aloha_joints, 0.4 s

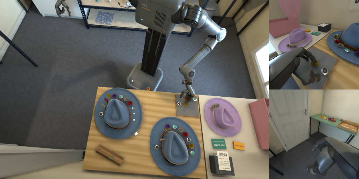R joints -49 55 58 102 93 -65 19, 294 -669 1131, 25 44 -86, 77 -63 -10, 31, tips 17 14 123, 26 79 125, 6 44 75, -13 40 67. L joints -37 53 -12 119 -9 -57 138, 376 458 907, 48 -14 -87, -12 -99 10, 23, tips 17 -20 123, 26 -73 125, 6 -44 75, -13 -40 66. Torso joints 799. Base. Camera 912 257 1963, -36 -16 -92, -48 88 4
[-0.653, 0.917, -0.204, 2.072, -0.165, -1.003, 2.405, 0.23, 0.017, -0.020, 0.123, 0.026, -0.073, 0.125, 0.006, -0.044, 0.075, -0.013, -0.040, 0.066, -0.847, 0.959, 1.004, 1.779, 1.618, -1.135, 0.323, 0.33, 0.017, 0.014, 0.123, 0.026, 0.079, 0.125, 0.006, 0.044, 0.075, -0.013, 0.040, 0.067, 0.799, 0.000, 0.000, 0.000]

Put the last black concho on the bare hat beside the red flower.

[-0.581, 0.898, -0.241, 2.030, -0.162, -1.022, 2.392, 0.24, 0.017, -0.019, 0.123, 0.026, -0.073, 0.125, 0.006, -0.044, 0.075, -0.013, -0.040, 0.066, -0.846, 0.961, 1.002, 1.778, 1.616, -1.134, 0.325, 0.33, 0.017, 0.013, 0.123, 0.026, 0.079, 0.125, 0.006, 0.044, 0.075, -0.013, 0.040, 0.067, 0.799, 0.000, 0.000, 0.000]
